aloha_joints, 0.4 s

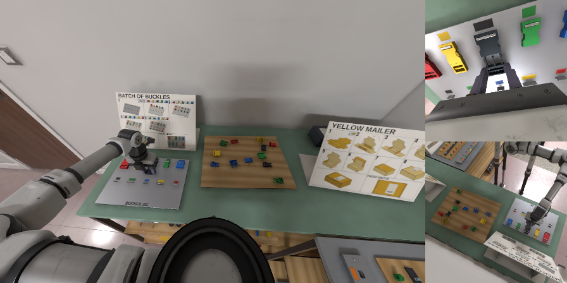R joints -89 96 104 106 88 76 -11, 622 297 26, -2 0 -100, -9 -100 0, 37. Torso joints 632. Base. Camera 250 -2 624, 69 -1 -73, -2 -100 0
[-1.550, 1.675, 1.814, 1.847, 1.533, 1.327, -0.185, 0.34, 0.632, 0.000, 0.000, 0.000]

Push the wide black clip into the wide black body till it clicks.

[-1.492, 1.667, 1.811, 1.785, 1.525, 1.334, -0.182, 0.25, 0.632, 0.000, 0.000, 0.000]
